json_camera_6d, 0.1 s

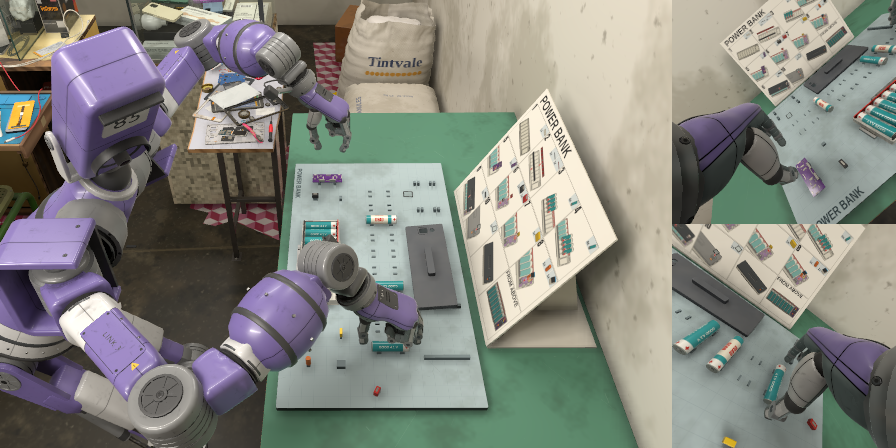R 93 193 1067, 0 74 68, 100 1 -1, 50, tips 15 2 125, 15 91 126, 6 44 75, -10 40 67. L -12 -169 1357, 1 74 68, -98 -11 14, 23, tips 15 -20 125, 15 -73 126, 6 -44 74, -10 -40 67. Base. Camera 911, -1 -73 -68
{"right": {"position": [0.093, 0.193, 1.067], "rotation": [0.007, -0.678, 0.735, 1.000, 0.005, -0.005], "gripper": 0.050, "thumb": [0.015, 0.002, 0.125], "index": [0.015, 0.091, 0.126], "middle": [0.006, 0.044, 0.075], "ring": [-0.010, 0.040, 0.067]}, "left": {"position": [-0.012, -0.169, 1.357], "rotation": [-0.179, 0.668, -0.722, -0.984, -0.112, 0.140], "gripper": 0.023, "thumb": [0.015, -0.020, 0.125], "index": [0.015, -0.073, 0.126], "middle": [0.006, -0.044, 0.074], "ring": [-0.010, -0.040, 0.067]}, "base": [0.000, 0.000, 0.000]}

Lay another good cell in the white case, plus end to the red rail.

{"right": {"position": [0.093, 0.198, 1.072], "rotation": [0.007, -0.678, 0.735, 1.000, 0.005, -0.005], "gripper": 0.050, "thumb": [0.015, 0.002, 0.125], "index": [0.015, 0.091, 0.126], "middle": [0.006, 0.044, 0.074], "ring": [-0.010, 0.040, 0.067]}, "left": {"position": [-0.011, -0.168, 1.357], "rotation": [-0.179, 0.668, -0.722, -0.984, -0.112, 0.139], "gripper": 0.023, "thumb": [0.015, -0.021, 0.125], "index": [0.014, -0.073, 0.125], "middle": [0.006, -0.044, 0.075], "ring": [-0.010, -0.040, 0.066]}, "base": [0.000, 0.000, 0.000]}
